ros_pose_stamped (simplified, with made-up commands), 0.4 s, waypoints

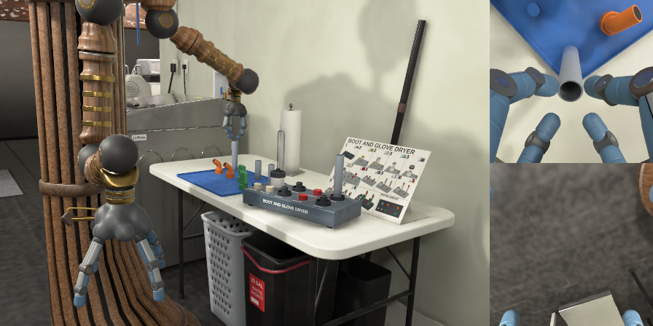R 301 -599 93, 0 0 -100, 42 91 0, 195, tips 0 -110 179, 109 0 179, 0 109 179, -109 0 179. L 240 899 206, 0 0 -100, -63 -78 0, 44, tips 0 32 178, 32 0 179, 0 -32 179, -31 0 178. Base. Camera 719 -1440 547, -17 96 -20, 98 18 2
right_pose: {position: {x: 0.3011, y: -0.5989, z: 0.0928}, orientation: {x: 0.216, y: 0.976, z: 0.000, w: 0.000}}
right_gripper: {position: 0.1954}
right_thumb: {thumb_x: 0.0000, thumb_y: -0.1096, thumb_z: 0.1789}
right_index: {index_x: 0.1094, index_y: 0.0000, index_z: 0.1790}
right_middle: {middle_x: 0.0000, middle_y: 0.1094, middle_z: 0.1790}
right_ring: {ring_x: -0.1094, ring_y: 0.0000, ring_z: 0.1790}
left_pose: {position: {x: 0.2399, y: 0.8994, z: 0.2065}, orientation: {x: 0.942, y: -0.335, z: 0.001, w: 0.002}}
left_gripper: {position: 0.0436}
left_thumb: {thumb_x: 0.0000, thumb_y: 0.0317, thumb_z: 0.1785}
left_index: {index_x: 0.0315, index_y: 0.0002, index_z: 0.1789}
left_middle: {middle_x: -0.0001, middle_y: -0.0315, middle_z: 0.1787}
left_ring: {ring_x: -0.0314, ring_y: 0.0004, ring_z: 0.1783}
base: {forward: 0.0000, left: 0.0000, turn_left: 0.000}

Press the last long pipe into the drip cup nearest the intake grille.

right_pose: {position: {x: 0.3010, y: -0.5990, z: 0.0927}, orientation: {x: 0.216, y: 0.976, z: 0.000, w: 0.000}}
left_pose: {position: {x: 0.2406, y: 0.8986, z: 0.1620}, orientation: {x: 0.942, y: -0.335, z: 0.000, w: 0.002}}
left_gripper: {position: 0.0437}
left_thumb: {thumb_x: 0.0000, thumb_y: 0.0317, thumb_z: 0.1783}
left_index: {index_x: 0.0321, index_y: 0.0002, index_z: 0.1788}
left_middle: {middle_x: -0.0001, middle_y: -0.0319, middle_z: 0.1783}
left_ring: {ring_x: -0.0317, ring_y: 0.0004, ring_z: 0.1785}
base: {forward: 0.0001, left: 0.0001, turn_left: 0.000}
